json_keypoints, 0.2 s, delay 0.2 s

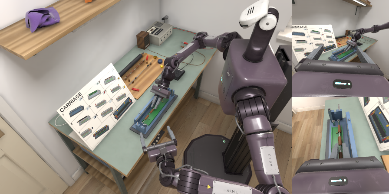R 481 -40 56, 35 69 -63, 89 -45 -1, 13. L 443 276 269, 36 -93 -10, -93 -36 1, 110. Base. Camera 384 748 1032, 12 -66 -75, -99 -12 -5
{"right": {"points": [439.1, -123.0, 132.0, 466.4, -32.8, 56.0, 495.4, -47.6, 55.8]}, "left": {"points": [399.6, 387.6, 280.0, 382.0, 252.7, 268.9, 503.3, 299.6, 268.2]}, "base": [0.0, 0.0, 0.000]}

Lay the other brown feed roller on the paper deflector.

{"right": {"points": [439.5, -123.9, 147.3, 466.7, -33.7, 71.2, 495.7, -48.5, 71.0]}, "left": {"points": [399.6, 387.6, 280.0, 381.9, 252.8, 268.8, 503.2, 299.6, 268.2]}, "base": [-0.1, -0.1, 0.000]}
